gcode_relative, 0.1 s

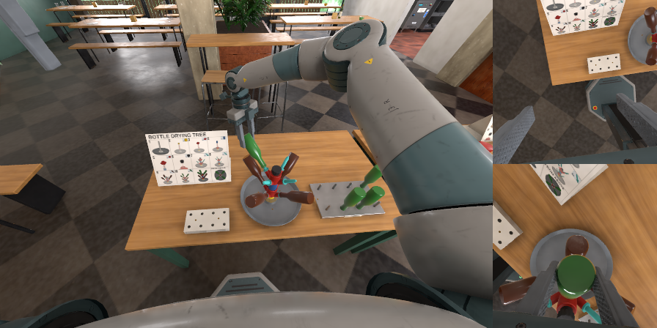R 677 -47 318, -12 -12 -99, 71 -71 0, 52. L 447 359 723, 0 0 -100, 0 -100 0, 128. Base. Camera 133 -3 818, 64 -5 -77, -7 -100 0

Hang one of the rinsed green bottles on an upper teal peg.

T1 G91 G1 X-1.0 Y-1.2 Z-1.2 A0.2 B0.0 C0.1 S37.6
